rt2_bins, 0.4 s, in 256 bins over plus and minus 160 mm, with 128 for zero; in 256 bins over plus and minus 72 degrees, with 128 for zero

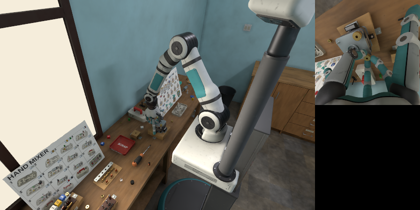R 466 -107 122, -1 -14 -99, 96 28 -4, 15, tips 0 -15 148, 109 -36 133, 9 13 148, -10 14 148, -110 -36 132. Base. Camera -21 662 958, 41 -69 -60, -85 -52 2

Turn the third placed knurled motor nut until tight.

0 129 128 128 128 128 43 255 128 135 124 121 131 135 125 124 124 131 123 124 135 130 135 128 128 128
